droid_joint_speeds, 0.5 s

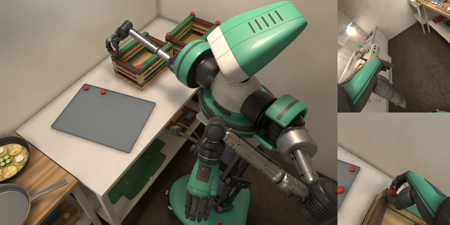R joints -25 36 83 88 29 -80 12, 70 -801 185, 5 0 -100, 19 -98 1, 19, tips 15 31 123, 23 65 125, 6 64 124, -10 43 56, -22 42 51. L joints 107 53 -71 121 75 -115 87, 409 198 450, 0 1 -100, -87 -50 0, 96, tips 15 12 123, 21 -106 124, 4 -106 125, -13 -107 122, -28 -104 102. Torso joints 387. Base. Camera 674 420 1244, -40 -49 -77, -76 65 -3

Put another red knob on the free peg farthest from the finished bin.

[0.00, -0.03, -0.01, 0.02, 0.00, 0.01, 0.00, 0.96, 0.000, 0.000, 0.000, 0.000, 0.000, 0.000, 0.000, 0.000, 0.000, 0.000, 0.000, 0.000, 0.000, 0.000, 0.000, 0.00, 0.00, 0.00, 0.00, 0.00, 0.00, 0.00, 0.00, 0.000, 0.000, 0.000, 0.000, 0.000, 0.000, 0.000, 0.000, 0.000, 0.000, 0.000, 0.000, 0.000, 0.000, 0.000, 0.000, 0.000, 0.000, 0.000]
